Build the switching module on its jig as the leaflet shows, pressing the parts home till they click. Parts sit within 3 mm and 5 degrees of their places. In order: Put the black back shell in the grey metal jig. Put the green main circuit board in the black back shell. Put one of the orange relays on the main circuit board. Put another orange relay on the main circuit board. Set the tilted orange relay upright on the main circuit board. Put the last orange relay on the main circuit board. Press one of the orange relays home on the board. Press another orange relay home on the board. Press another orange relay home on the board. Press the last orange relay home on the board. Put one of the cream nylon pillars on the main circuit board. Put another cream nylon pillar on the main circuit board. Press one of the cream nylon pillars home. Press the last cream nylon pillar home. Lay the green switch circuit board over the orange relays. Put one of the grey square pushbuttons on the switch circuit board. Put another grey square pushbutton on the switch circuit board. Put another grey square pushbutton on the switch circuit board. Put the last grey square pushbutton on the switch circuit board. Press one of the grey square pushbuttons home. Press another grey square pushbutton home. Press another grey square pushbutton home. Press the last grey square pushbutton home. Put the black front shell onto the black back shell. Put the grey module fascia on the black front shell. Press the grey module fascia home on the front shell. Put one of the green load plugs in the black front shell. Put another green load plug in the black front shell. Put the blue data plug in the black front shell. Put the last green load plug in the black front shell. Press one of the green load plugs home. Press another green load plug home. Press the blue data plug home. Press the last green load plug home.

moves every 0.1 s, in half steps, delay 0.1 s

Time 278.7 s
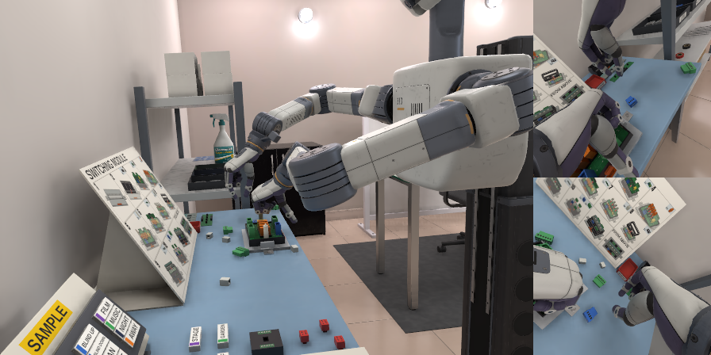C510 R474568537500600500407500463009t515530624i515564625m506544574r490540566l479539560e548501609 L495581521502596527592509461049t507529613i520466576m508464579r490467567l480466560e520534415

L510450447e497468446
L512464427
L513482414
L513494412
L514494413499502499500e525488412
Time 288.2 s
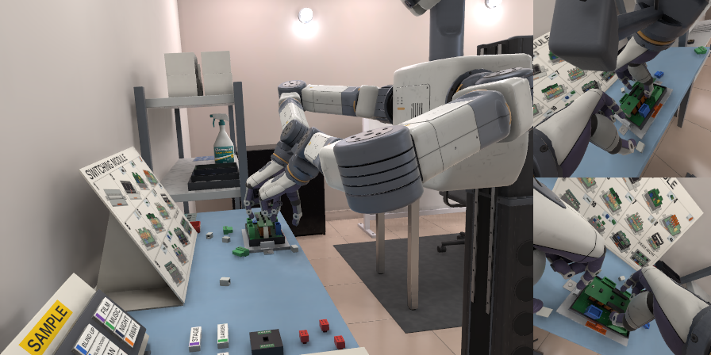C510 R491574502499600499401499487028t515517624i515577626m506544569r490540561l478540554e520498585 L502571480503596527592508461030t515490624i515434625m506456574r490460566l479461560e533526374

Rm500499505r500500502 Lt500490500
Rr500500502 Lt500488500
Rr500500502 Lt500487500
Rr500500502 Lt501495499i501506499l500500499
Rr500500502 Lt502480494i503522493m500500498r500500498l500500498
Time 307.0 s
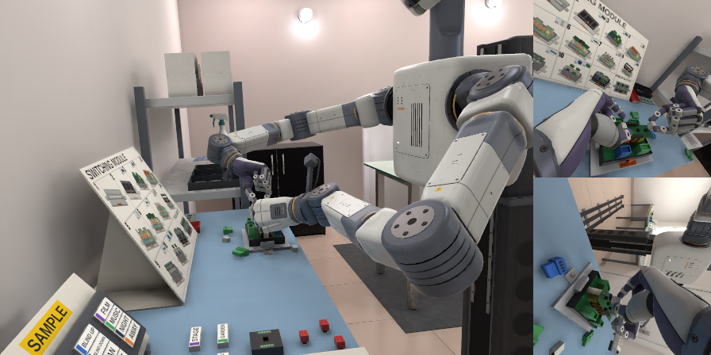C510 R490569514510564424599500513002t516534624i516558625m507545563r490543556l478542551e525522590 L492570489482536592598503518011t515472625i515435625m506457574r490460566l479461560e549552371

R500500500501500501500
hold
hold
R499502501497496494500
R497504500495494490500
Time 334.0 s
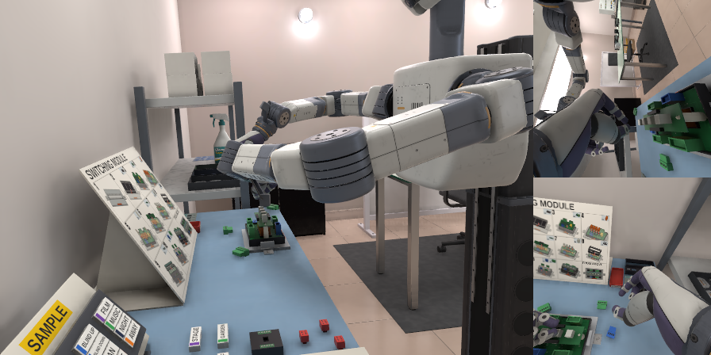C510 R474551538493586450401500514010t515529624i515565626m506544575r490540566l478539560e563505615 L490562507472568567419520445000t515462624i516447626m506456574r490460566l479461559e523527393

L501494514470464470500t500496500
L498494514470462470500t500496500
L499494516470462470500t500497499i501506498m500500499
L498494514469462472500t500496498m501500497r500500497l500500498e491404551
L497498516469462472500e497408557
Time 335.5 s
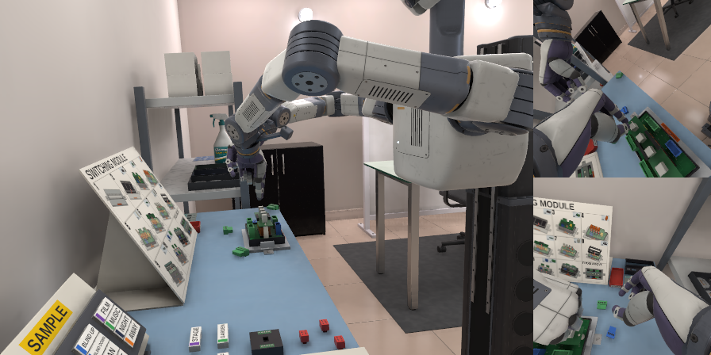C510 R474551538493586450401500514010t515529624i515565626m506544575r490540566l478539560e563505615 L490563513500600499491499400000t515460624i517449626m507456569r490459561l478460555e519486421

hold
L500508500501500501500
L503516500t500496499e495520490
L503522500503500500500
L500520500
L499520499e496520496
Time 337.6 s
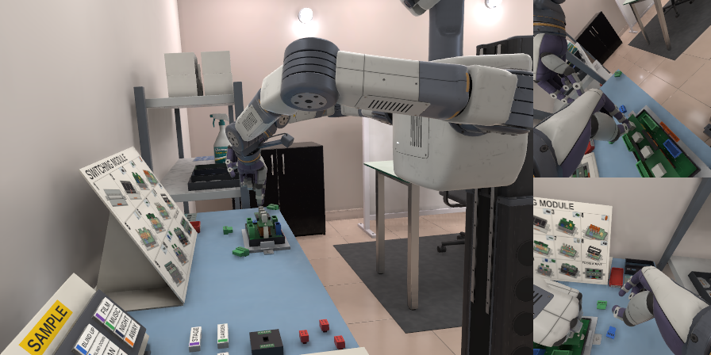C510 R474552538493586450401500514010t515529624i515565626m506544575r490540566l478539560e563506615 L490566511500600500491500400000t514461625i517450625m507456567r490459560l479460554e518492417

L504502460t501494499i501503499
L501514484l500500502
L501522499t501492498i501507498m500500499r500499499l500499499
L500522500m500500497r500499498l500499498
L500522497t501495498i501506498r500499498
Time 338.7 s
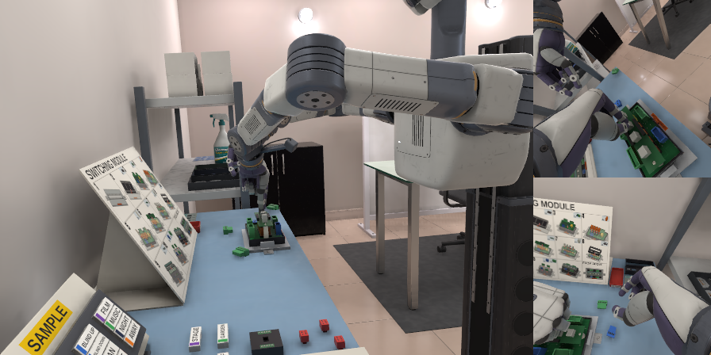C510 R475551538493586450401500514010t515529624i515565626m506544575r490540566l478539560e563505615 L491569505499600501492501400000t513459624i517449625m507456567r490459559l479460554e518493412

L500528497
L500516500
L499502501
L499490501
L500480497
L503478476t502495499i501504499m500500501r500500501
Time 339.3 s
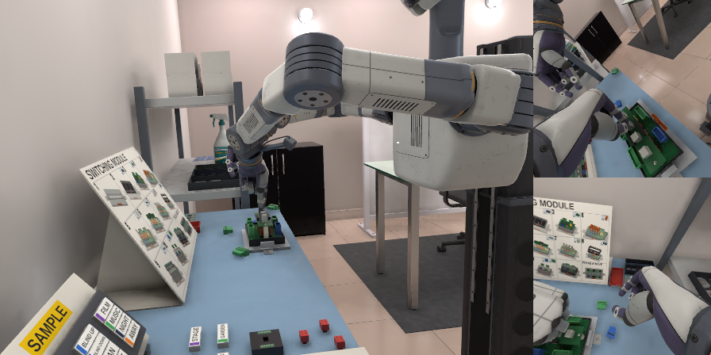C510 R474552538493586450401500514010t515529624i515565626m506544575r490540566l478539560e563506615 L490567505500600500491500400000t514460625i517450625m507456566r490458559l479460554e518492412

L506486454t501495499m500500502r500501502l500500501
L504502460m500500503l500500502
L499514483i500503499m500500503r500501502l500501502
L500522500r500500502l500501502
L501522501
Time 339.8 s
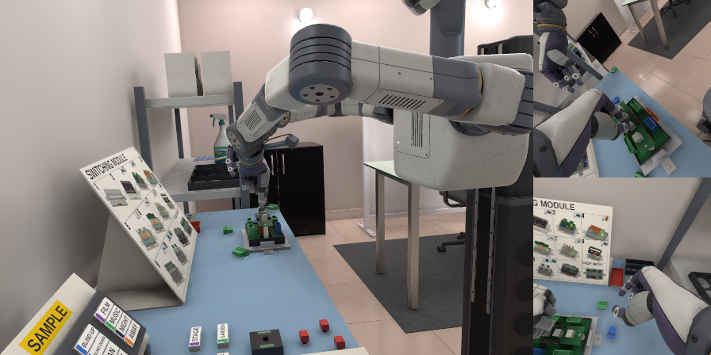C510 R474551538493586450401500514010t515529624i515565626m506544575r490540566l478539560e563505615 L491568499500600501491501400000t514460625i517449625m507456570r490459562l478461556e519491406

L503522497t501496498i500503499m500500501
L503524494t502492497i502509497
L501528496m500500498r500500498l501499499
L500528497m500500497l501499498
L501530496r500500497
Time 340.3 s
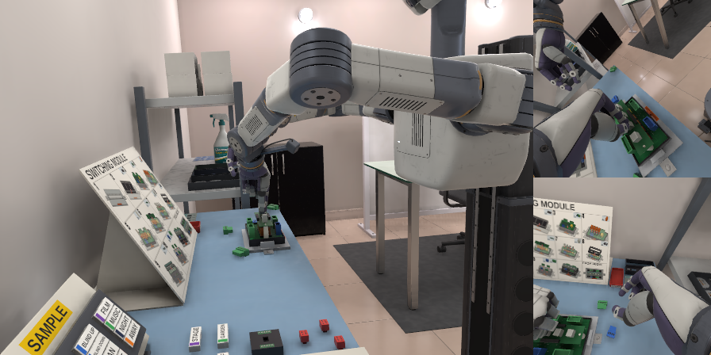C510 R475551538493586450401500514010t515529624i515565626m506544575r490540566l478539560e563505615 L491569499499600501492501400000t514460624i518450625m507456569r490459561l479460556e519492406

Lm500500498r500499498l500499498
hold
L503528497
L501516499
L501502501
L500490503
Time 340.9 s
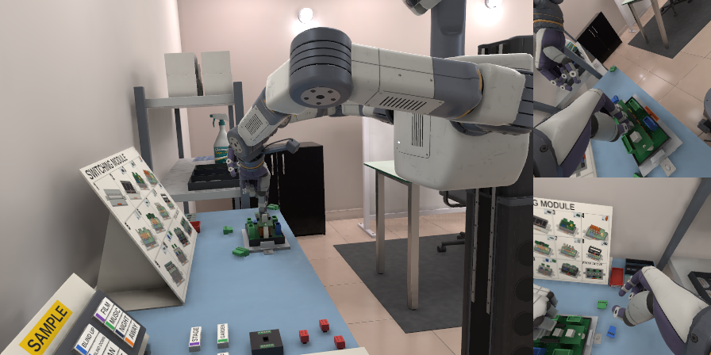C510 R475552538493586450401500514010t515529624i515565626m506544575r490540566l478539560e563506615 L491569499499600501491501400000t514460624i518450625m507456567r490458559l478459554e519492406

L500480497m500500499
L503478473t501495499i499502499m500500501r500500501l500501501
L505486453m500500502r500501502l500501502
L502502462t501496499i499501500m500500504r500501503
L501514484t501497499i500499500m500500504r500501503l501501503
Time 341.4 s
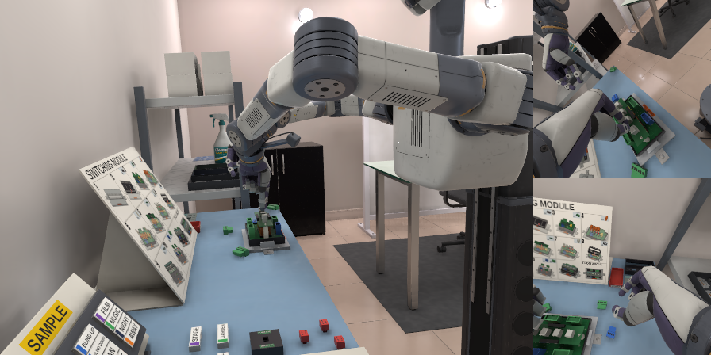C510 R475551538493586450401500514010t515529624i515565626m506544575r490540566l478539560e563505615 L492566492499600501491501400000t514461625i517450625m507456569r490459561l478460555e521489400

L501522499t501496499i500501500m500500504r500500503l501501503
L500522500t502492498i501507498m500500501r500500501l501500501
L501522499t501493498i501506498m500500498r500500498l500499498
L503524494t502492498i502510497m500500497
L501528496m500500497r500500497
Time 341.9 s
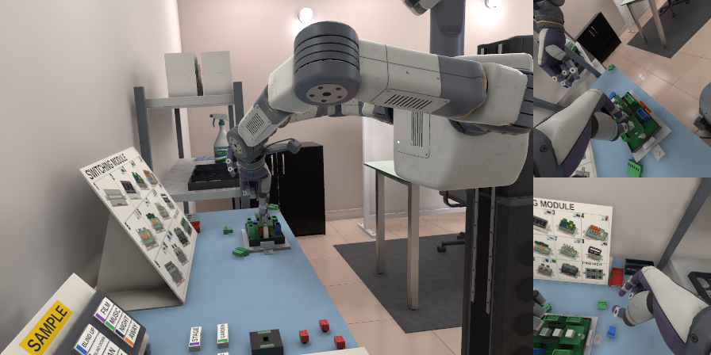C510 R475551538493586450401500514010t515529624i515565626m506544575r490540566l478539560e563505615 L492569492499600501491501400000t513460625i517449625m507456571r490459562l479460556e521491400

L501532496m500500497r499499498l500500498
hold
Lm500500498r500499499
hold
L503528497
L501516499
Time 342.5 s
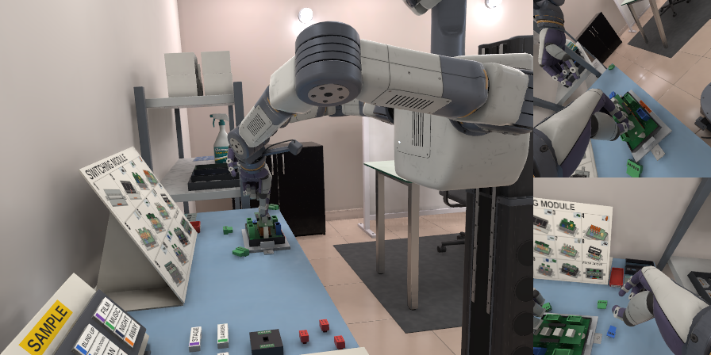C510 R475551538493586450401500514010t515529624i515565626m506544575r490540566l478539560e563505615 L492569492499600501492501400000t514459624i517449626m507456566r490458560l478460554e521491399

L500502500
L500490503
L500480503r500500499
L501482501i500506498
L500492500
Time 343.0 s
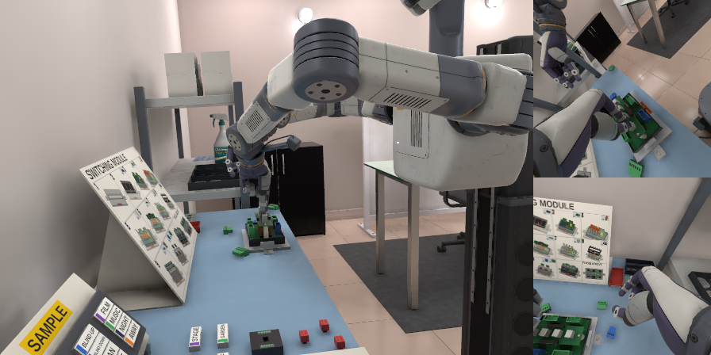C510 R474552538493586450401500514010t515529624i515565626m506544575r490540566l478539560e563506615 L492566492500600500491500400000t514460625i518450625m507456566r490458559l478460554e521490400

Lt501493498i500505498m500500501r500500501
Lt502494498l500500501
Lt502495499i501503499m500500502r500500502
L500494500t502498499i500499500m500500504r500501503l501500503
L500484500t501497499m500500505r500501504l501501503
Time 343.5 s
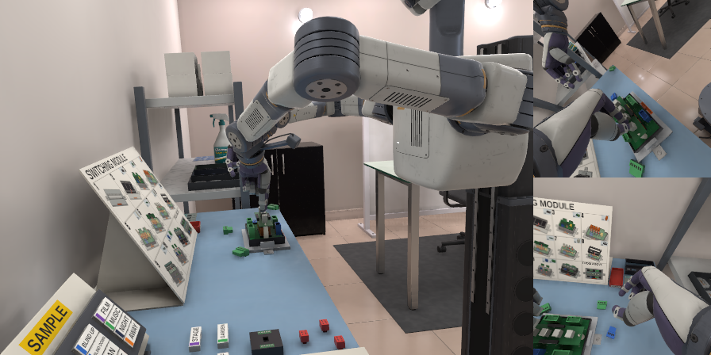C510 R474551538493586450401500514010t515529624i515565626m506544575r490540566l478539560e563505615 L492566492500600500491500400000t514461625i517451625m507456569r490459561l478460555e521489400

L500480500r500501504l501501503
L500488500t501497499m500500503l500501503
L500496500r500500502l500500502
hold
L500500500t501496499
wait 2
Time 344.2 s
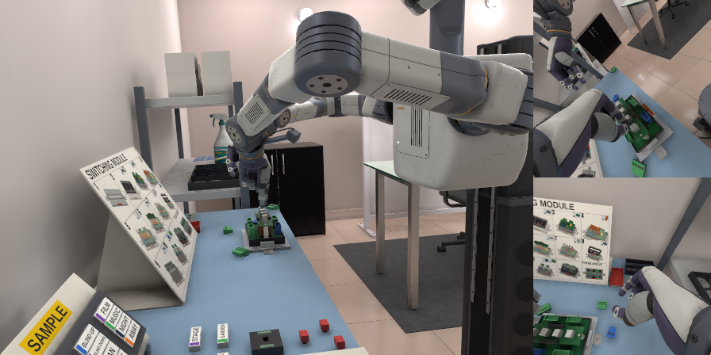C510 R474551538493586450401500514010t515529624i515565626m506544575r490540566l478539560e563505615 L492563492500600500491500400000t514462625i517451625m507456573r491459566l479461559e522488399

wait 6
Lt501497499
hold
hold
Lt501496499
Li500499500
hold
hold
hold
hold
Li500498500
hold
hold
Lt501497499
hold
hold
Lt501496499l500500499
Li500499500r500500499
Lm500500499
L500496500500492500500t501498499i500497501
L500488500500476500500t501504499i499491501m499500500
L500484500500462500500t501510499i498483501m500500501r499500501l500500501e517442505
L503492500500452500500t500512500i497481501m500500502e522424523
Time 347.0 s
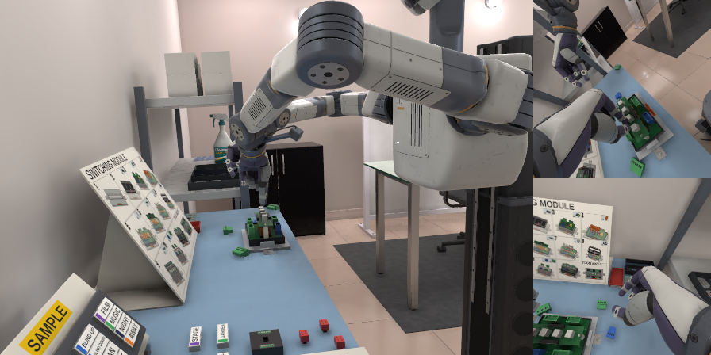C510 R474552538493586450401500514010t515529624i515565626m506544575r490540566l478539560e563505615 L492561492500600500506500400000t515465624i517444627m506456573r490459565l479461559e524481400

L501500501500446500500t500509500i499489499m500500501r500500501
L501502501499442499500t500504500i499495499e546380593
L501502501499442499500
L500504500499444501500t500499501
L500506497499446501500
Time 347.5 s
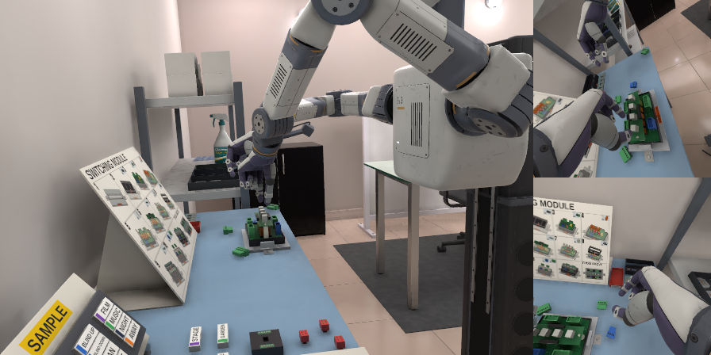C510 R474552538493586450401500514010t515529624i515565626m506544575r490540566l478539560e563505615 L493562492501600500553500415014t515473624i515433626m506456574r490459566l478461559e535454424

L498504496499454501500t500499500
L497502497500472500500
L499502499500490500500
Le497502494
hold
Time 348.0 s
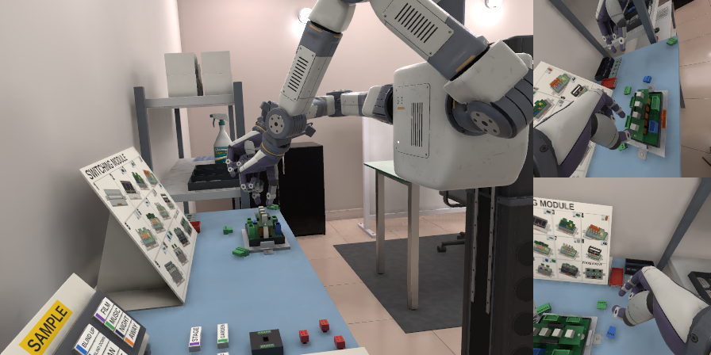C510 R474552538493586450401500514010t515529624i515565626m506544575r490540566l478539560e563505615 L492562491500600500571500429013t515472624i515433626m506456574r490459566l478461559e542449437

hold
Le494504489
hold
L500500500e492504488
Le494504489
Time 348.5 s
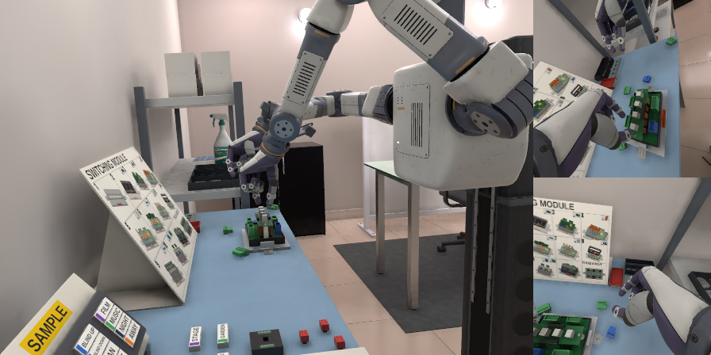C510 R474551538493586450401500514010t515529624i515565626m506544575r490540566l478539560e563505615 L492562491500600500571500429013t515472624i515433626m506456574r490459566l478461559e541450435

hold
Lt500499500e494504486
Le491506481
Le489508479
Le488510478
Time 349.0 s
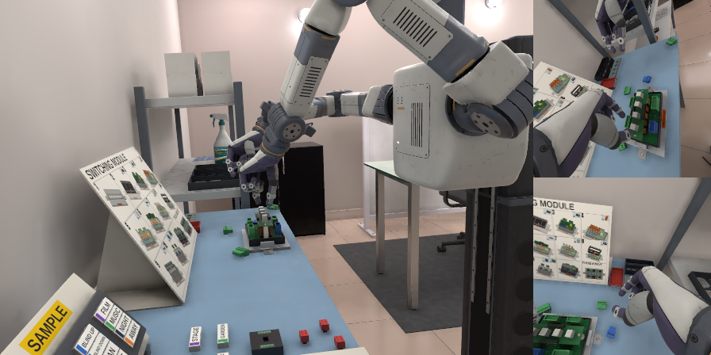C510 R474552538493586450401500514010t515529624i515565626m506544575r490540566l478539560e563506615 L492562492500600500571500429012t515472624i515433626m506456574r490459566l478461559e539451431

Le486512471
Le480518460
Le474528452
Le467540438
Le463554428
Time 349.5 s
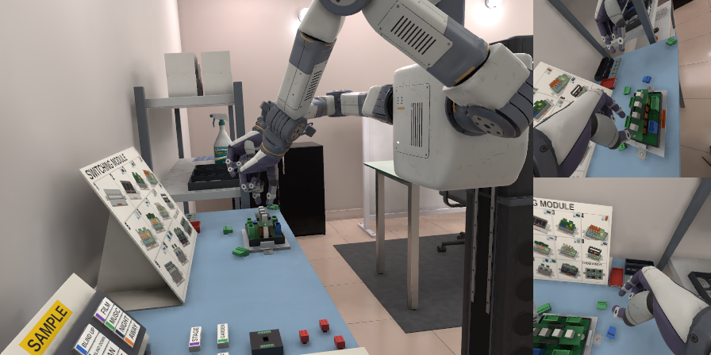C510 R474551538493586450401500514010t515529624i515565626m506544575r490540566l478539560e563506615 L492562492500600500571500429012t515471624i515433626m506456574r490459566l478461559e533457420

L500500500e461566424
Le464578427
Le467588429
Le472590439
L500500500500492500500e481562467
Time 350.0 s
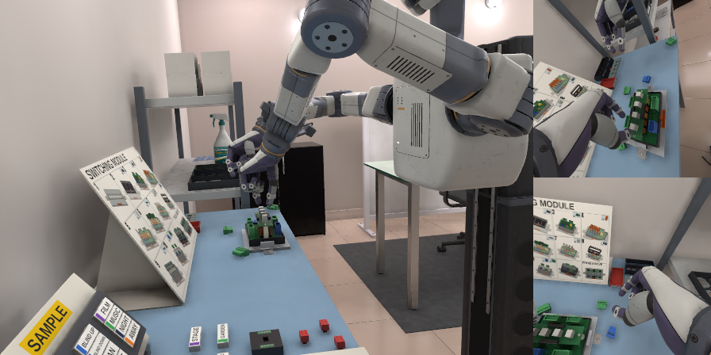C510 R474552538493586450401500514010t515529624i515565626m506544575r490540566l478539560e563506615 L492562492500600500571500429012t515471624i515433626m506456574r490459566l478461559e526473404

L500502500500482500500
L500504503500474500500e493518505
L500504503500468500500
L500506500500466500500
L499506499500466500500
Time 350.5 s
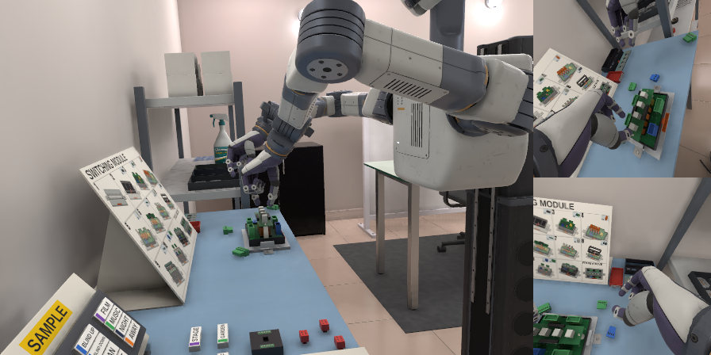C510 R474552538493586450401500514010t515529624i515565626m506544575r490540566l478539560e563506615 L492563492500600500585500448012t515471624i515433626m506456574r490459566l478461559e523483402

L500506500500466500500
L501506501499466501500
L501508501499462501500
L500512500500456500500
L499514499500456500500e494502543
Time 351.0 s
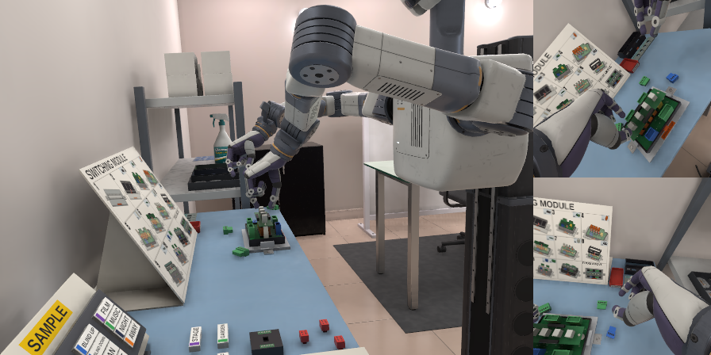C510 R474551538493586450401500514010t515529624i515565626m506544575r490540566l478539560e563506615 L492565491500600500598500479012t515471624i515433626m506456574r490459566l478461559e520485409

L501518499500460500500
L500512500500474500500
hold
hold
hold
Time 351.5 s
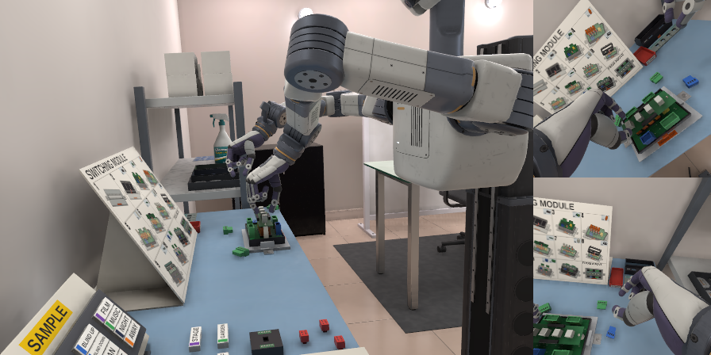C510 R474552538493586450401500514010t515529624i515565626m506544575r490540566l478539560e563506615 L492568491500600500600500499012t515471624i515433626m506456574r490459566l478461559e519485415

L500508500497498500500
L500516500
L500522500500496500500
L500520500
L501514499
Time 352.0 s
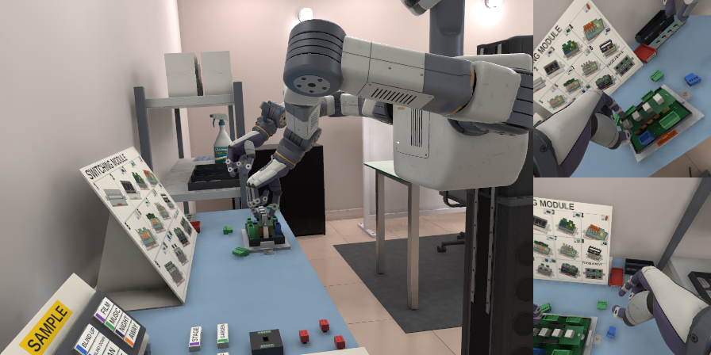C510 R474552538493586450401500514010t515529624i515565626m506544575r490540566l478539560e563506615 L492571491500600500600500501012t515471624i515433626m506456574r490459566l478461559e519488416

hold
hold
hold
Lt500496500i500504500
hold
Li500504500
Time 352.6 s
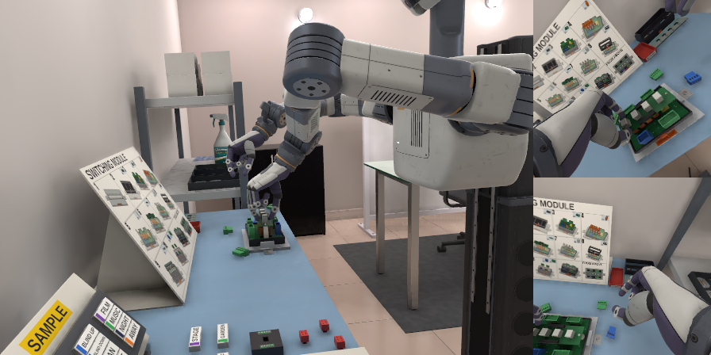C510 R474551538493586450401500514010t515529624i515565626m506544575r490540566l478539560e563506615 L492572491500600500600500501008t515469624i515435626m506456574r490459566l478461559e519488416

Lt500497500i500505500
Lt500497500
Lt500497500i501505500
Lt500497500i501505500
Li501505498
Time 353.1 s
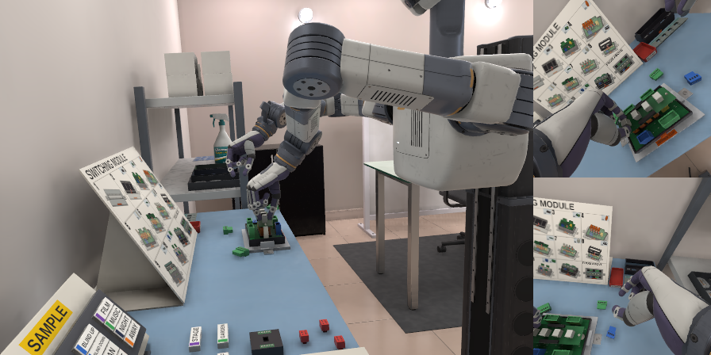C510 R474552538493586450401500514010t515529624i515565626m506544575r490540566l478539560e563506615 L492572491500600500600500501003t515466624i516440626m506456574r490459566l478461559e519488416

Lt501488496i502514495m500500498r500500498l500500498
Lt503479491i504522490m500500497r500500497l501500497
Lt503475489i504524489m500500497
Li504525489m500500497r500500497l501499497
L500500503500496500500m500500497r500500497
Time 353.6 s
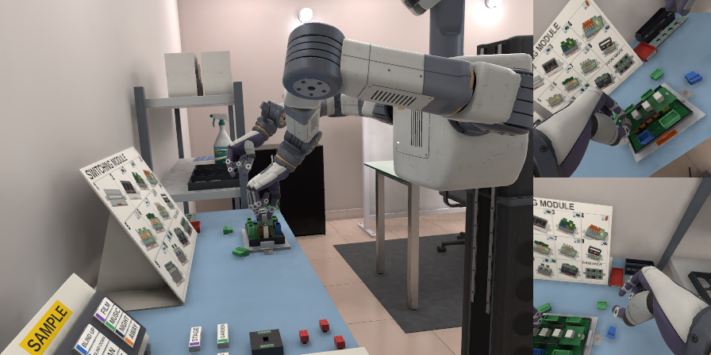C510 R474551538493587450401500514010t515529624i515565626m506544575r490540566l478539560e563506615 L492572491500600500600500502000t516464623i518442626m506456571r490460563l479461556e519488416

L500500503500492500500t502477491i503526488m500500497l500499498
L501500501500488500500t503478491m500500497r500500497l500500498
L500500500500484500500e496514510
L500500500500486500500m500500497r500499497l500499498
hold
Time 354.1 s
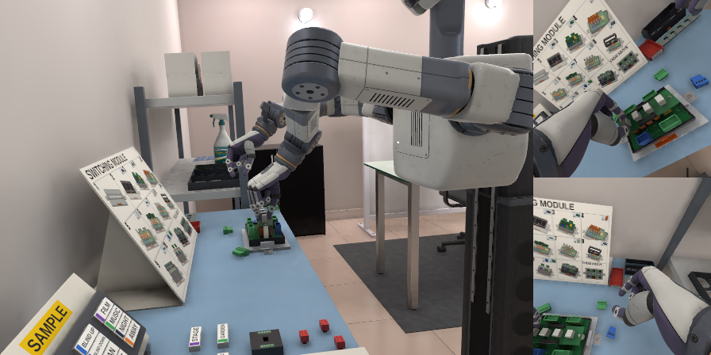C510 R474551538493586450401500514010t515529624i515565626m506544575r490540566l478539560e563505615 L492572491500600500599500512000t514464623i517442626m506456567r491459559l479460553e518490418

Lm500500497r499499498l500499498
hold
hold
L501500501500492500500t506471486i505532483m500499498r500499499l500499499e496522502
L501500501500482500500t507469485i506533482e493538505
L500500500500478500500r500498499e493538505
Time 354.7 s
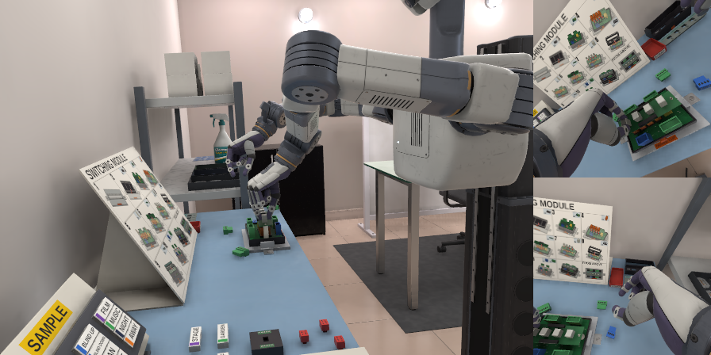C510 R474552538493586450401500514010t515529624i515565626m506544575r490540566l478539560e563505615 L492572491500600500599500515000t514463623i517442626m506456564r490458557l478459551e518492418

L500500500500480500500
L500500500500480500500e496526510
L503500500500482500500
L501500499500488500500t510468484
hold
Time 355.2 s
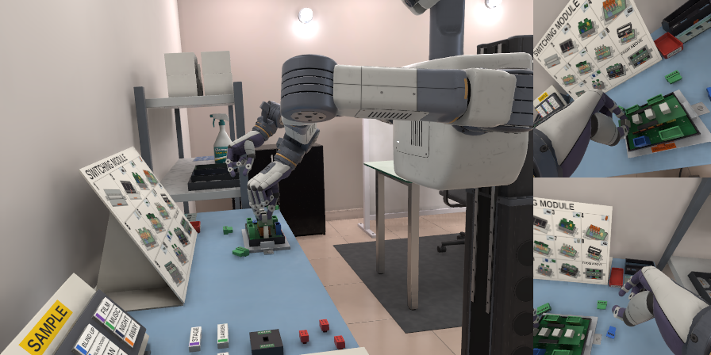C510 R474552538493586450401500514010t515529624i515565626m506544575r490540566l478539560e563505615 L492572491500600500594500533000t512463623i516443625m506455562r490457556l478458551e516499420

hold
Rt500504500i501493499 L500500500499514499500t508475489i504525488
L500500500499524499500t503491497i501509497
Ri501494500 L501500499500520500500t500501500i500499500
R501496496t499504500i500496500 L501500499501510501500t499503500i499497500
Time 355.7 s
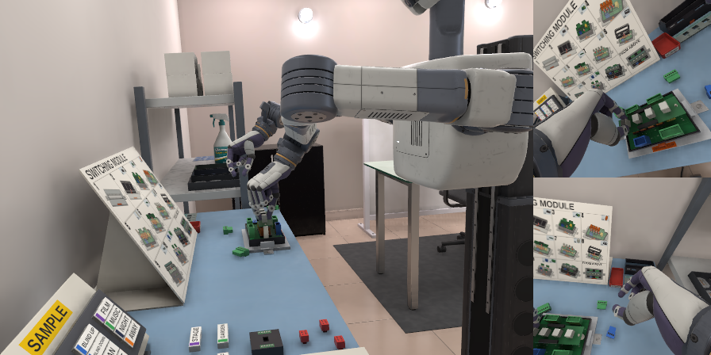C510 R474552538493586450401500514004t516532624i516559625m506544575r490540566l478539560e563505615 L492572491500600499597500524001t512464623i517442626m506455562r490457556l478458551e517499418

R509482478501502493500i500496500 L500500497513506501500t499505500i499496500
R518468454502506486500t500504500i501495500 L500502494524510503500t501507500i499494499m500501505r500502504l500502504
R527478425506510478500t500504500i500495500e438458476 L500502492531512504500t503506501m500501504r500501503l500501503
R534500406509510473500t500504500i500495500e416446462 L500502492533512503500t503503501i499497500m500501508r500502507l501502506
R536520401510512471500t500504500i500496500 L500504494533512503500m500500505r500501504l500500503
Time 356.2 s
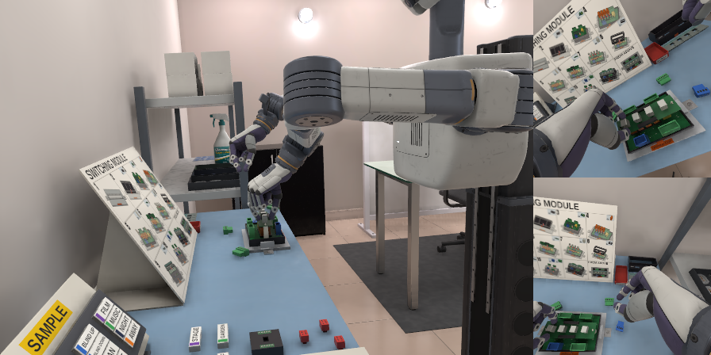C510 R479547527500588453402511519000t515537624i516554626m506544575r490540566l478539560e552498610 L492572491498599516599499515011t513472624i516435625m506456566r490458559l478459554e518502405

R538534402508512470500t500504500 L500504494531514504500r500500504l500500503
R536546406507512471500t500504500 L500504494531514504500m500500502r500500502l500500502
R533554416506510476500t500504498i501494498m500500499r500500499l501500499 L501502493530512503500m500500502r500500502
R524560435505506483500t500504498m500500497r500500497l501500498e429492436 L501502496m500500502r500500502
R516560458504504487500l500500497e448504450 L500500500507502501500m500500502r500500502l501500501
